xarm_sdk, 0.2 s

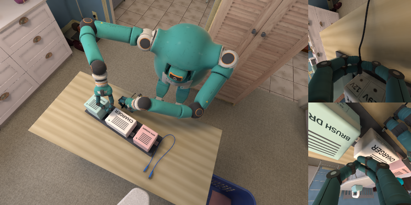R 480 -326 969, 46 21 -86, -42 91 -1, 0, tips 0 -6 144, 12 2 146, -12 2 146. L 390 -275 875, -15 -63 -76, 25 72 -64, 4, tips 0 12 129, 12 -9 130, -12 -11 131. Base. Camera 774 -21 1752, -47 -8 -88, -29 95 7
right.set_servo_cartesian([479.9, -326.4, 969.2, -179.6, 30.4, -154.9])
right.set_gripper_position(0)
right.move_thumb(0.0, -5.8, 144.4)
right.move_index(11.5, 2.5, 146.2)
right.move_middle(-11.5, 2.5, 146.2)
left.set_servo_cartesian([390.1, -274.7, 874.7, -139.8, 3.1, 163.3])
left.set_gripper_position(29)
left.move_thumb(0.0, 11.7, 129.4)
left.move_index(11.5, -8.6, 130.3)
left.move_middle(-11.5, -10.7, 130.9)
base.move(0.0, 0.0, 0.0)

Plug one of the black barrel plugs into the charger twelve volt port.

right.set_servo_cartesian([479.9, -326.1, 969.2, -179.6, 30.4, -154.9])
right.move_thumb(0.0, -5.6, 144.3)
right.move_index(11.5, 1.8, 146.0)
right.move_middle(-11.5, 1.8, 146.0)
left.set_servo_cartesian([390.2, -274.6, 875.0, -139.8, 3.1, 163.3])
left.set_gripper_position(0)
left.move_thumb(0.0, 4.1, 125.3)
left.move_index(11.5, -3.8, 127.6)
left.move_middle(-11.5, -4.2, 127.4)
